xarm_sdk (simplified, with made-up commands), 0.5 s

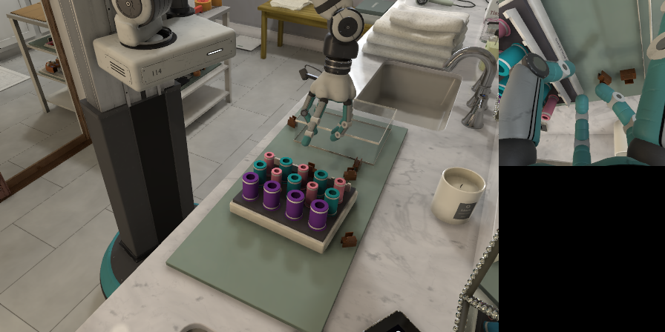R 510 194 133, 8 -18 -98, 86 51 -2, 36, tips 0 -26 147, 111 -36 131, 15 21 147, -15 21 147, -109 -36 132. Base. Camera 970 -501 672, -57 54 -62, 69 73 0
arm.set_servo_cartesian([510.1, 193.5, 133.0, -178.7, 11.0, 120.9])
arm.set_gripper_position(194)
arm.move_thumb(0.0, -26.4, 146.7)
arm.move_index(110.7, -35.9, 131.1)
arm.move_middle(15.1, 20.9, 146.6)
arm.move_ring(-15.1, 21.1, 146.8)
arm.move_little(-109.4, -35.6, 132.4)
base.move(0.0, 0.0, 0.0)

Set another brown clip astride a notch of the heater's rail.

arm.set_servo_cartesian([474.2, 309.6, 152.5, -179.7, 4.0, 114.9])
arm.set_gripper_position(215)
arm.move_thumb(0.0, -27.9, 146.7)
arm.move_index(111.2, -36.3, 130.5)
arm.move_middle(16.3, 22.7, 146.8)
arm.move_ring(-16.5, 23.1, 146.9)
arm.move_little(-112.4, -36.6, 129.4)
base.move(0.1, 0.0, 0.0)
